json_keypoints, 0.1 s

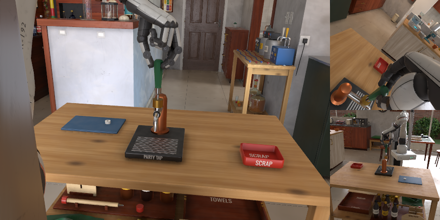R 540 -357 292, -2 1 -100, -37 -93 0, 20, tips 22 47 176, 34 89 178, 9 88 177, -14 57 85, -30 57 77. Camera -264 -118 443, 89 -30 -34, -31 -95 3
{"arm": {"points": [542.2, -358.4, 412.3, 547.2, -339.0, 292.4, 532.3, -375.9, 292.4], "thumb": [21.8, 47.1, 176.0], "index": [33.8, 88.6, 177.6], "middle": [8.9, 87.7, 177.4], "ring": [-13.6, 57.3, 85.1], "little": [-30.0, 57.3, 76.9]}}

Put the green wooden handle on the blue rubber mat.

{"arm": {"points": [539.7, -356.9, 413.7, 539.1, -344.3, 293.7, 539.0, -369.5, 293.7], "thumb": [24.0, 75.0, 166.1], "index": [31.5, 75.8, 173.6], "middle": [8.7, 75.0, 172.6], "ring": [-14.1, 58.2, 81.1], "little": [-30.0, 58.3, 73.9]}}
